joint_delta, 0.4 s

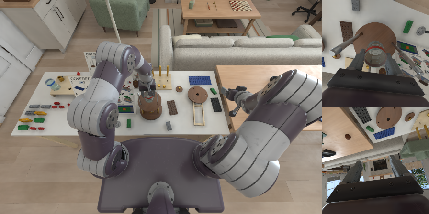R joints 42 -16 70 99 125 30 -151, 419 -390 1038, 75 -12 -65, 17 99 1, 80. L joints -15 32 32 83 0 34 21, 463 78 934, -1 0 -100, -11 99 0, 57. Torso joints 772. Base. Head 0 62. Camera 6 -1 1628, 47 0 -88, 0 -100 0

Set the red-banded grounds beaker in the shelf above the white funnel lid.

R500500500500500500500500 L500520506490500483500490 B500500500
